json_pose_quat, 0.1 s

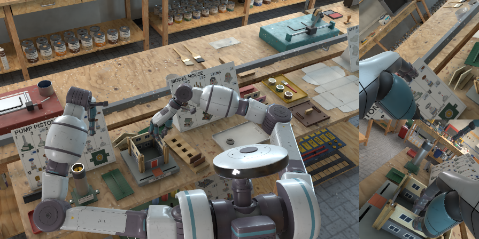R 683 234 153, -2 10 -99, -32 94 10, 1, tips 21 47 153, 34 68 155, 9 69 154. L 662 541 305, 0 0 -100, -100 0 0, 119, tips 22 14 152, 30 -130 154, 6 -130 154. Camera -663 388 1449, 74 -14 -66, -16 -99 3
{"right": {"position": [0.683, 0.234, 0.153], "rotation": [0.002, 0.160, -0.986, -0.052], "gripper": 0.001, "thumb": [0.021, 0.047, 0.153], "index": [0.034, 0.068, 0.155], "middle": [0.009, 0.069, 0.154]}, "left": {"position": [0.662, 0.541, 0.305], "rotation": [0.000, 0.707, -0.707, 0.000], "gripper": 0.119, "thumb": [0.022, 0.014, 0.152], "index": [0.030, -0.130, 0.154], "middle": [0.006, -0.130, 0.154]}}

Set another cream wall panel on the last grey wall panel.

{"right": {"position": [0.682, 0.234, 0.143], "thumb": [0.022, 0.059, 0.149], "index": [0.032, 0.062, 0.152], "middle": [0.008, 0.064, 0.152]}, "left": {"position": [0.661, 0.541, 0.304]}}
